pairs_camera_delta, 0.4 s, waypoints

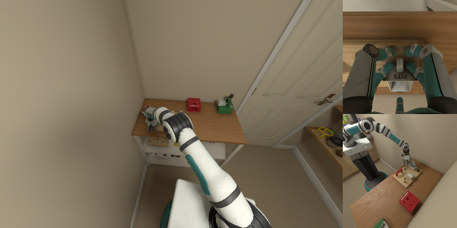R -155 103 1046, 3 46 89, -51 -76 41, 97, tips 0 -30 147, 30 -10 147, 13 18 147, -69 95 129, -21 -7 147. Base. Camera 887, 0 -67 -74

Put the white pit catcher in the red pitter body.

position x=+0 y=+0 z=+1 grip=-4 thumb thumb_x=+0 thumb_y=-1 thumb_z=+0 index index_x=+0 index_y=+0 index_z=+0 middle middle_x=-6 middle_y=-8 middle_z=+0 ring ring_x=+0 ring_y=+0 ring_z=+0 little little_x=+9 little_y=+3 little_z=+0
